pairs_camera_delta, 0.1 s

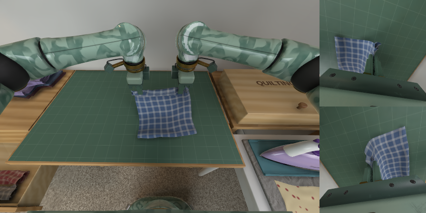R 87 -69 501, 0 55 83, -1 83 -55, 3. L -82 -66 502, 0 56 83, 1 -83 56, 3. Base. Head 0 52. Camera 1284, 0 -62 -78

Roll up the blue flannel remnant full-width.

R: position x=+1 y=-4 z=+30 rotation rx=-0.5 ry=+0.0 rz=+0.0 grip=+3 | L: position x=+1 y=-4 z=+28 rotation rx=-0.4 ry=+0.0 rz=+0.0 grip=-2 | head pan=+0.0 tilt=+0.1
